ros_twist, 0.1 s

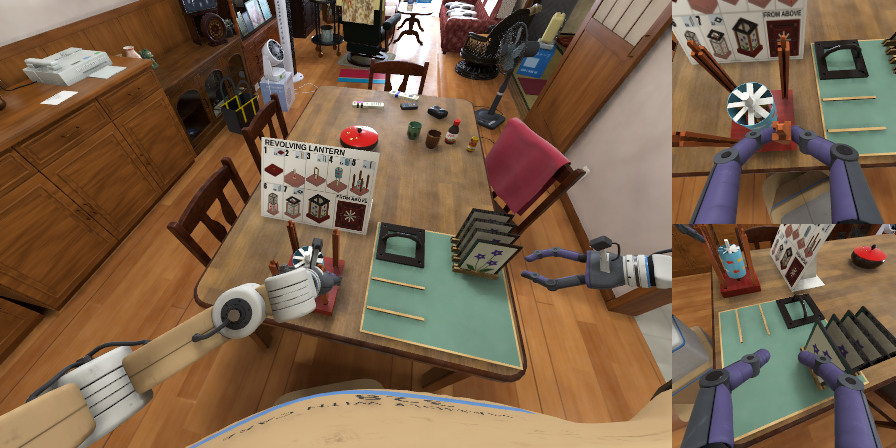R 316 -514 968, 52 56 -64, 73 -68 -1, 32, tips 0 -24 146, 0 24 146. L 390 -26 941, 54 -23 -81, -39 -92 0, 11, tips 0 13 145, 0 -14 146. Base. Head -9 51. Camera 89 -15 1505, 62 -10 -78, -16 -99 0

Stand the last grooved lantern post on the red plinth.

right_twist: {linear: {x: 0.000, y: 0.000, z: 0.000}, angular: {x: 0.00, y: 0.00, z: 0.00}}
right_gripper: {position: 0.032}
right_thumb: {thumb_x: 0.000, thumb_y: 0.000, thumb_z: 0.000}
right_index: {index_x: 0.000, index_y: 0.000, index_z: 0.000}
left_twist: {linear: {x: 0.003, y: 0.001, z: -0.013}, angular: {x: 0.00, y: 0.00, z: 0.00}}
left_gripper: {position: 0.000}
left_thumb: {thumb_x: 0.000, thumb_y: 0.000, thumb_z: 0.000}
left_index: {index_x: 0.000, index_y: 0.000, index_z: 0.000}
cmd_vel: {linear: {x: 0.000, y: 0.000}, angular: {z: 0.00}}
head: {pan: 0.00, tilt: 0.00}
